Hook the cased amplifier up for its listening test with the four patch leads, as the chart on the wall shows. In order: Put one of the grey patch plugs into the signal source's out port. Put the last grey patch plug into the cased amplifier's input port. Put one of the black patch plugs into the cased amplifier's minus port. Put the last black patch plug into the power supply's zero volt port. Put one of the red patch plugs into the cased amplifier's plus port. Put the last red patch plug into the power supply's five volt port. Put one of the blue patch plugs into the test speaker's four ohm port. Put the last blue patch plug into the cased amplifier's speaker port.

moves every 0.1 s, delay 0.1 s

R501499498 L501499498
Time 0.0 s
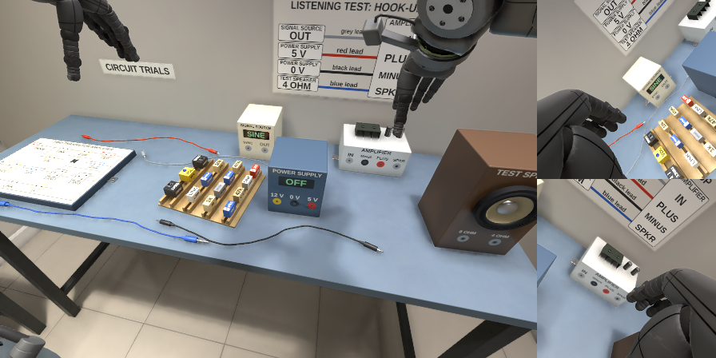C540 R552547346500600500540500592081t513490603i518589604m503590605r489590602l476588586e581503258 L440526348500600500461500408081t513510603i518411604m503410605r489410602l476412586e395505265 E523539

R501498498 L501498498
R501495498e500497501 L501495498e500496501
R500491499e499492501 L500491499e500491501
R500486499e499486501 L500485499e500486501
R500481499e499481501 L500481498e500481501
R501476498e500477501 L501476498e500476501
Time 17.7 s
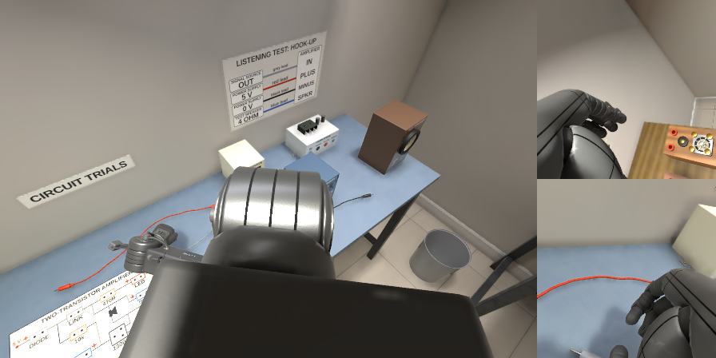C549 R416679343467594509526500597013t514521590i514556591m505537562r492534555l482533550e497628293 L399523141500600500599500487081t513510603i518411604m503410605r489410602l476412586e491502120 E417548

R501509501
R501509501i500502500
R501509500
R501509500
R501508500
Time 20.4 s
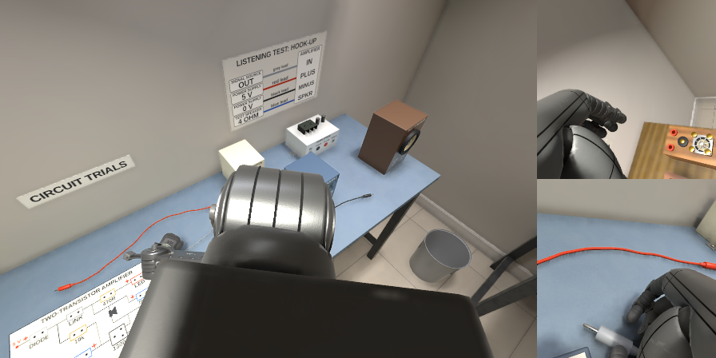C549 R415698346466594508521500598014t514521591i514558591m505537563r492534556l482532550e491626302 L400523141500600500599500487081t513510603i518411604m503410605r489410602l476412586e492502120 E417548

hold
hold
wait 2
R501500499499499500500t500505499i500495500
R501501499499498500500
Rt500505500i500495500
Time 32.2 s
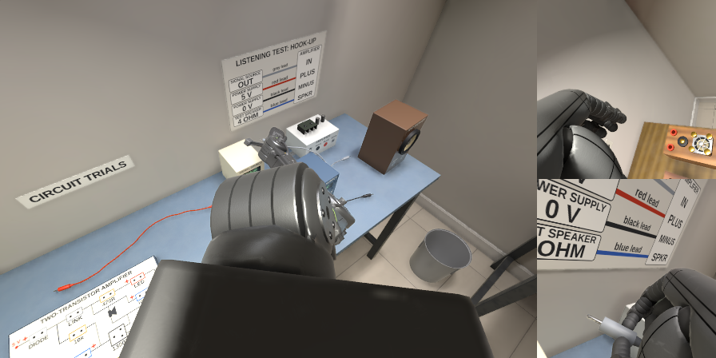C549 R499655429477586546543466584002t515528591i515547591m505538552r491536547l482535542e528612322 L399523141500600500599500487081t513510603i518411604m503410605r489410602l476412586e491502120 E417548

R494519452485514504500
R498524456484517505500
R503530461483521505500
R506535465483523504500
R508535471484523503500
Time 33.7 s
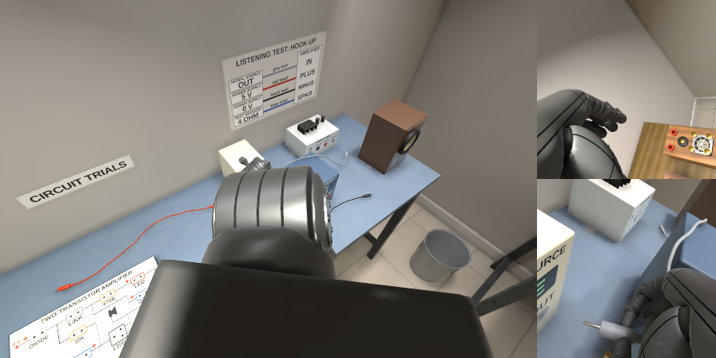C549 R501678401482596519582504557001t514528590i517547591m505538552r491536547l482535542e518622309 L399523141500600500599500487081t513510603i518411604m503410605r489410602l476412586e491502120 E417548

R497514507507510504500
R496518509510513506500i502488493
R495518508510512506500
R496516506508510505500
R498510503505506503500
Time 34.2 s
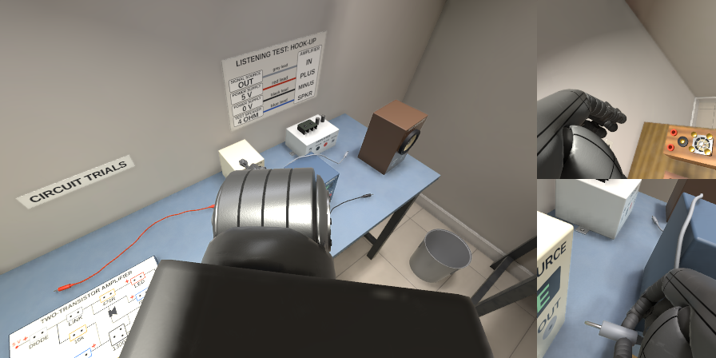C549 R499684404480592533589504545001t513528590i516546591m505538552r491536547l482535542e511623310 L399523141500600500599500487081t513510603i518411604m503410605r489410602l476412586e491502120 E417548

R499504502
hold
hold
hold
hold
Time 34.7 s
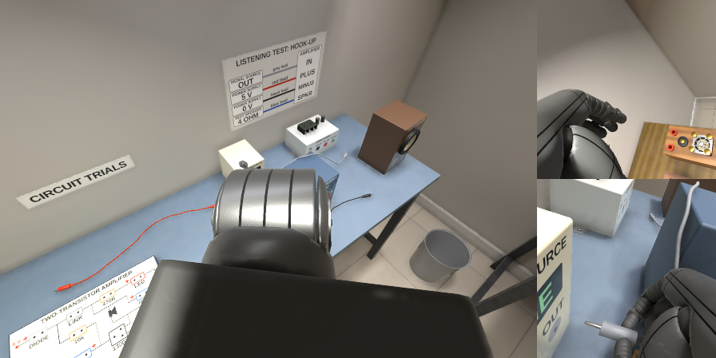C549 R499685405479591536590504542001t513528590i516546591m505538552r491536547l482535542e510623311 L399523141500600500599500487081t513510603i518411604m503410605r489410602l476412586e491502120 E417548

R499501501499501499500
R498503503498501499500
R495506506496501498500
R493508508495501497500
R492508509495501496500
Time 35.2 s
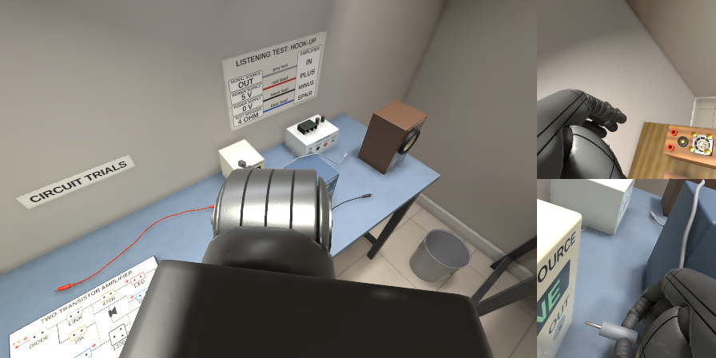C549 R497687406481592533591503541001t513528590i516546591m505538552r491536547l482535542e508623313 L399523141500600500599500487081t513510603i518411604m503410605r489410602l476412586e491502120 E417548

R492508509496501497500
R494506508
R495504507500500500500
R497502504501500501500
hold
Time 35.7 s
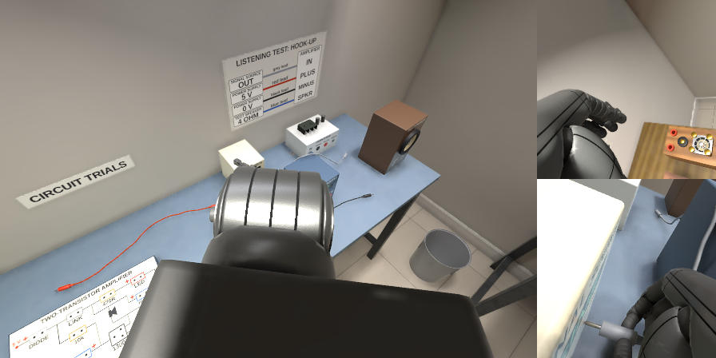C549 R495690409485594530591502540001t513528590i516546591m505538552r491536547l482535542e502619320 L399523141500600500599500487081t513510603i518411604m503410605r489410602l476412586e491502120 E417548

R499500501501500501500
hold
hold
hold
hold
Rt504514493i503486492
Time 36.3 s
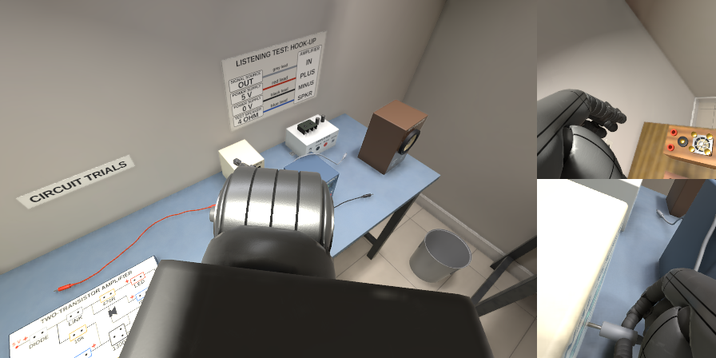C549 R494690410484594531591503541001t513528590i516546591m505538552r491536547l482535542e502619321 L399523141500600500599500487081t513510603i518411604m503410605r489410602l476412586e491502120 E417548

Rt504518490i504484489
R500500501i504483488
R499500502501500501500t504519489
R498500504502500501500
R496500505502500502500
R494500507
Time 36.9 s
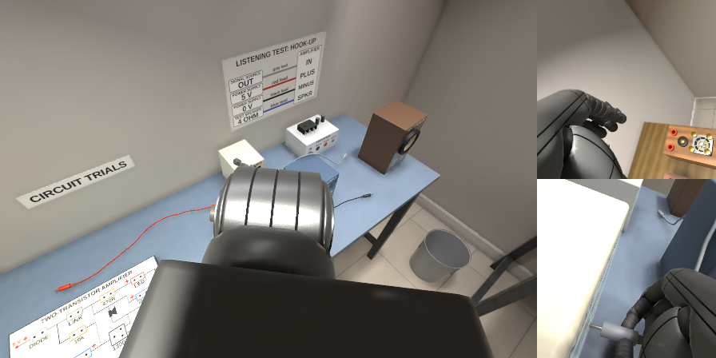C549 R494690411483593532591503540001t512529590i516546591m505538552r491536547l482535542e501619321 L399523141500600500599500487081t513510603i518411604m503410605r489410602l476412586e491502120 E417548

R493500508501500501500
R493500508
R492500509
R492500509
R492500508
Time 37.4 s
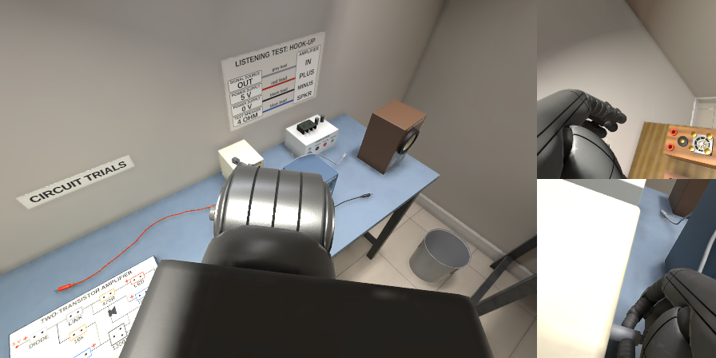C549 R491690414482593533592504540000t511530590i515547592m505538552r491536547l482535542e498617325 L399523141500600500599500487081t513510603i518411604m503410605r489410602l476412586e490502121 E417548

hold
hold
hold
hold
R497499501t505513493i503485491
R500499498t502504498i501494498
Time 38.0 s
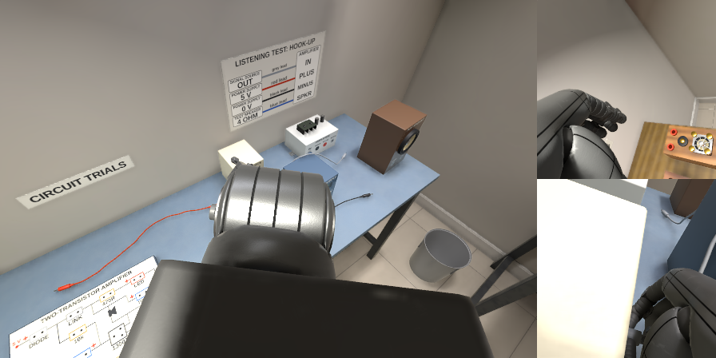C549 R491690414482593533592504540000t510530589i515547592m505538552r491536547l482535542e498617325 L399523141500600500599500487081t513510603i518411604m503410605r489410602l476412586e490502121 E417548

R500499497t500499500i500499500
Rt500498500i500501500
Rt500498500i500501499
R500500498500499500500t500497500i500501499
R503499496500495500500t500495500i499504499m500500502r500499501l500499501
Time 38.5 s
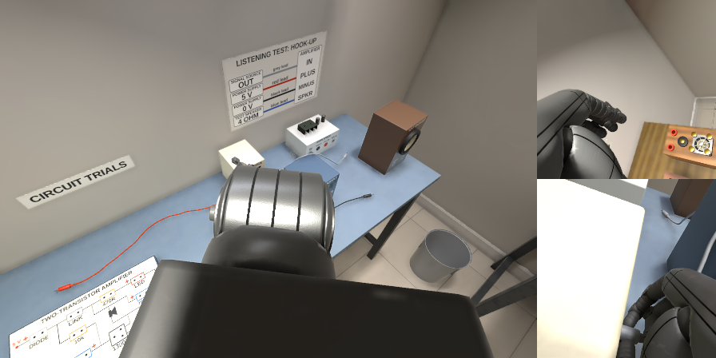C549 R492690412482593533591504540003t510528590i515551593m505538552r491536547l482535542e500618323 L399523141500600500599500487081t513510603i518411604m503410605r489410602l476412586e491502120 E417548

R507499493500490500500t502497500i499504499m500499505r500499504l501498502
R510499490500486500500t503498501i500504499m500498506r500499503l500499503
R511499489500485500500t503500501i500501500m500499506r500499506l500499503
R509499492m500500505r500499505l500499505
R506499496500494500500t501500500r500500505
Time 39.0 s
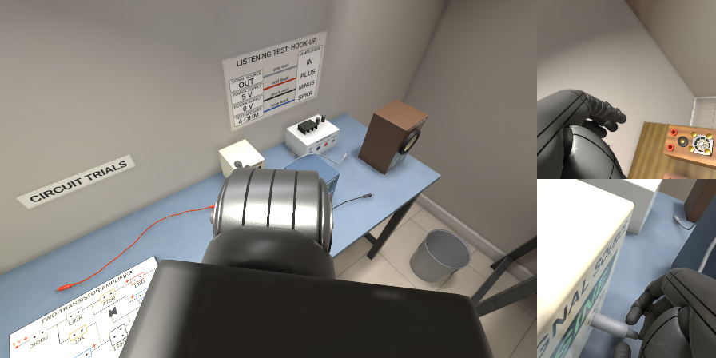C549 R494690410478593530585503552009t513524590i515556591m505536559r491534551l482534545e507621317 L399523141500600500599500487081t513510603i518411604m503410605r489410602l476412586e491502120 E417548

Rt501500500r500500504l501500503
Rr500500503
R500500500r500500501
Rr500500499
hold
